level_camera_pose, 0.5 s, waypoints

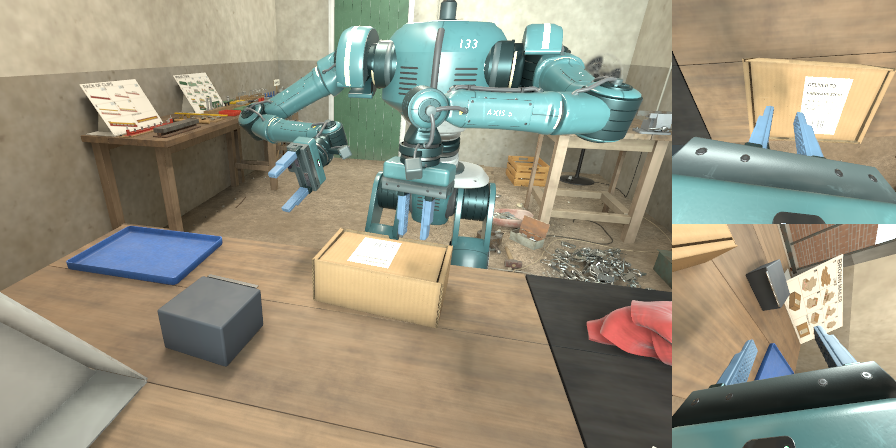R -110 269 781, -50 37 -78, -21 -93 -30, 80. L 139 290 635, 0 100 -1, -86 1 51, 29. Base. Camera 442, 0 40 91, 100 -1 0
R472567445450537422479407470080 L535573409500600499414501551029 B500500500

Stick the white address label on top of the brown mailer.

L519585417500600499413501550029
